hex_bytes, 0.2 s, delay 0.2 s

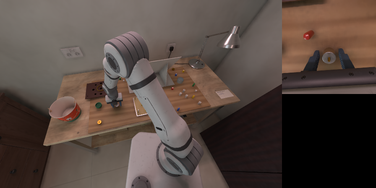R -188 695 398, 0 100 0, 97 0 23, 47. Base. Head 5 54. Camera 1543, 0 81 59, 100 0 0

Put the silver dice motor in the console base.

800800800800800800EEE800800800800800
